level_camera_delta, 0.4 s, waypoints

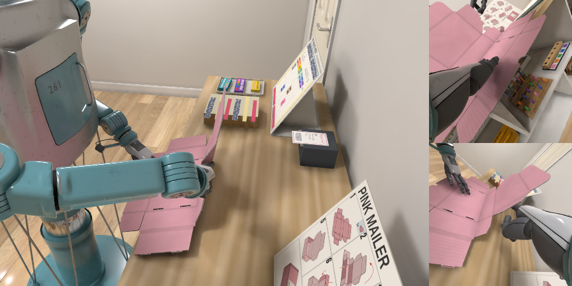R -28 550 575, 5 99 11, 35 -12 93, 0, tips 26 84 87, 25 148 91, 5 40 64. L -209 730 875, 24 96 -16, -79 29 54, 33, tips 55 -104 74, 28 -146 93, 4 -159 94. Base. Camera 1489, 0 56 83, 100 -1 0

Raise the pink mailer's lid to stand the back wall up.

R449513535488478504500t500500500i509500499m500499501 L498504501502503503496t499500500i499502504m503508507 B500500500
